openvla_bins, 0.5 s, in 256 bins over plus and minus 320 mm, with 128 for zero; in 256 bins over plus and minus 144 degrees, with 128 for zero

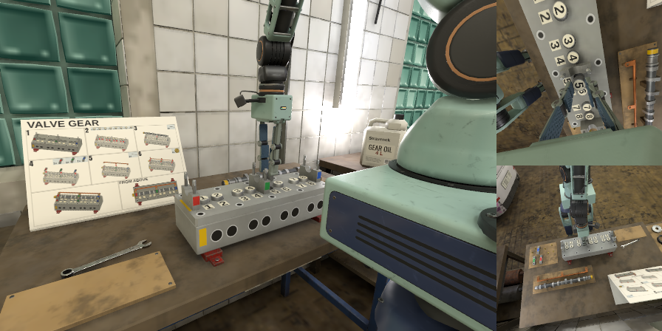R 54 1 668, -2 97 26, -54 -23 81, 29. Base. Camera 1159, 2 -96 -27

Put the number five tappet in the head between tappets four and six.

128 133 129 128 128 128 39 128 128 128
